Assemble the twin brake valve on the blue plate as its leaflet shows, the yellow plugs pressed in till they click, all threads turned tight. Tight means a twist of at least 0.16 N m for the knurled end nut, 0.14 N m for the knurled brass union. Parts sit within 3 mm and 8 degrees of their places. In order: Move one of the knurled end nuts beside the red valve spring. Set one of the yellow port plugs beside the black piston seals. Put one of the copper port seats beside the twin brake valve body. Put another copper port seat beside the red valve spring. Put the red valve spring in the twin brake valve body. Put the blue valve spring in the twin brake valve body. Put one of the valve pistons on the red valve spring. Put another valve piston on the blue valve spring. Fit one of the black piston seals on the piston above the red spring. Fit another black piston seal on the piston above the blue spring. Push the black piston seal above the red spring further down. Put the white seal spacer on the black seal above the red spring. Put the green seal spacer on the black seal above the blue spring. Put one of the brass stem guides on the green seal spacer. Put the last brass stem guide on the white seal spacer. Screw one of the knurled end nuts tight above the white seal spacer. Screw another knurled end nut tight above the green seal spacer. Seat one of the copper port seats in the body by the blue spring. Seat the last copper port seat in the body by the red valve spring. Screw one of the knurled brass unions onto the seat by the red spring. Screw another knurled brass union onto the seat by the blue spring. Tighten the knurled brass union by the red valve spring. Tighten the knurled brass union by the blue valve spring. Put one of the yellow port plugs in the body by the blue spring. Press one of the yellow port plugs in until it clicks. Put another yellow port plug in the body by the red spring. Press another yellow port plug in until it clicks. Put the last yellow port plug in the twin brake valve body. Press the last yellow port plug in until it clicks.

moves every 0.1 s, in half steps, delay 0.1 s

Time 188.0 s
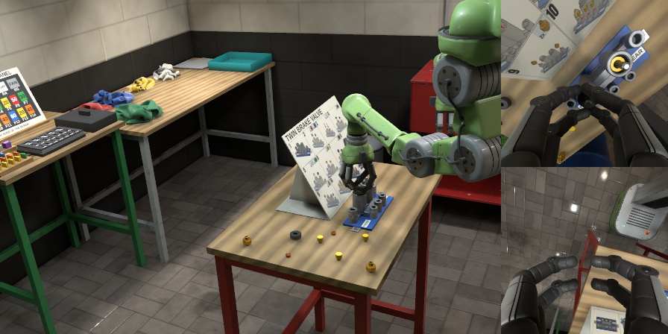C525 R656696705500600500478500402016t519484631i518516631m482516631r482483631e660653631 L568702626500600499598500521000t523502642i518488646m482503640r482514648e600648557

hold
L501498498
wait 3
L503500499t497508503
L504502499502502501500t497510504i500500499m500487506r500498499
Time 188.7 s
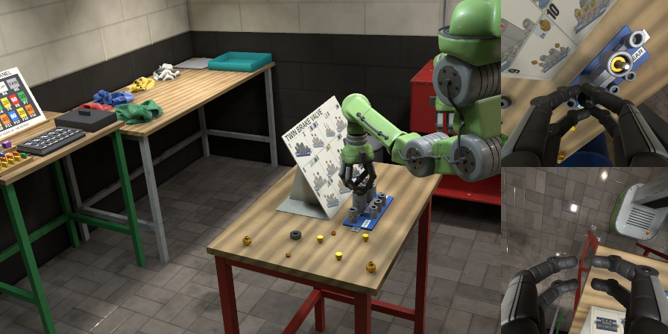C525 R656696705500600500478500402016t519484631i518516631m482516631r482483631e660653631 L568702626500600499598500521000t523502642i518488646m482503641r482514648e600648557

Lt497515504i500494500m500481506r500503499
Lt497519504i500491500m500476506r500507499
L504502499t497521504i500491500m500474506r500508499
Lt497525506i500494500m500469507r500507499
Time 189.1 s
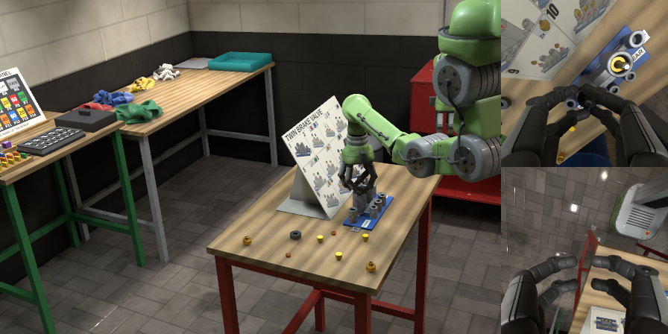C525 R656696705500600500478500402016t519484631i518516631m482516631r482483631e660653631 L568703626500600500598500521006t523503641i518482646m482501639r482518647e600649557

L503500499502502501500t496526507m500466508r500504500
Lt497521505m500477505r500501501
Lt498501501m500499501r500500501
Lt499493499m500507499r500499500
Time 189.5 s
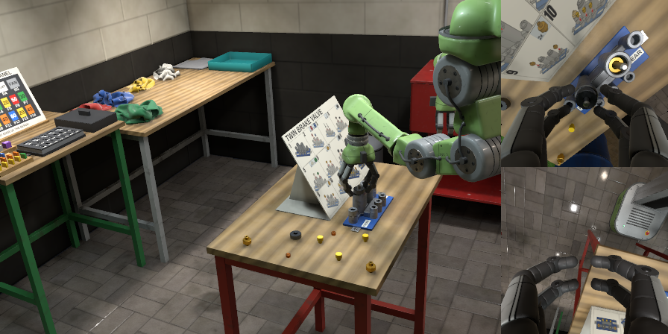C525 R656696706500600500478500402016t519484631i518516631m482516631r482483631e660653631 L568703627500600500598500521038t519532648i518478646m482469648r482523647e601649557

Lt500491498m500508499
Lt500495499
hold
hold
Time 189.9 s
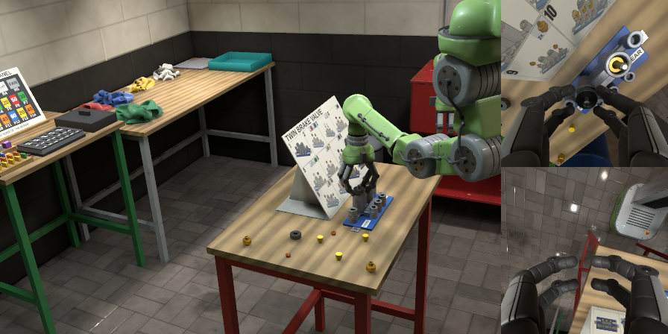C525 R656696705500600500478500402016t519484631i518516631m482516631r482483631e660653631 L568703627500600500598500520029t518523646i518478646m482477647r482522647e601649557

hold
L501500498500456500500t500501500i500499500m500499500r500501500
L503500499500410500500
L504500501500392500500
L504502501501398498500t500497500i500502500m500503500r500497500
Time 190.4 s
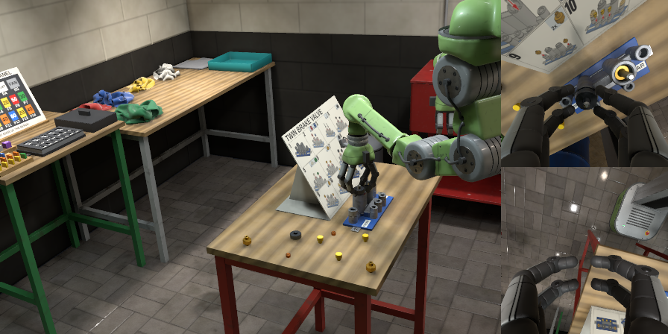C525 R656696705500600500478500402016t519484631i518516631m482516631r482483631e660653631 L568703627500600500586500550030t518523647i518477646m482477647r482523647e600650557

L503500499500436500500t500491500i500508500m500505500r500495500
L501500496500476500500t500495500i500510500m500505500r500495500
Lt500495500i500504500m500505500r500495500
Lt500497500i500504500m500505500r500495500
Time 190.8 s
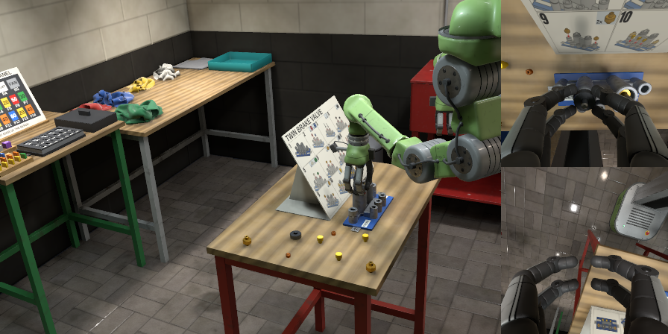C525 R656696705500600500478500402016t519484631i518516631m482516631r482483631e660653631 L569703627500600500552500585018t518517647i518483646m482481647r482519647e600653558

L501498498t500497499i500505499m500505499r500495499
Lt500491496i500514495m500513495r500487495
Lt500488494i500517492m500516492r500483492
Lt500488495i500518492m500518492r500482492
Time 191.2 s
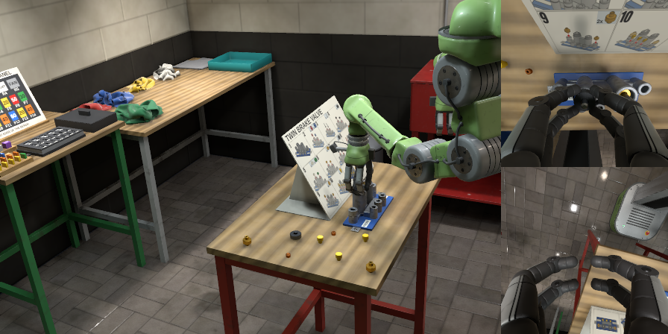C525 R656696705500600500478500402016t519484631i518516631m482516631r482483631e660653631 L569703627500600500552500585012t518514646i518487646m482486646r482514646e600653558

Lt500488495i500519491m500518492r500481491
Lt500487494i500522489m500520490r500479490
Lt499485493i500524488m500522489r500476488
Li500525487m500523488r500476487
Li500524487
Lt499487493i500522488m500521489r500478488
L501496498500506500500t499489495i500521490m500519491r500480490
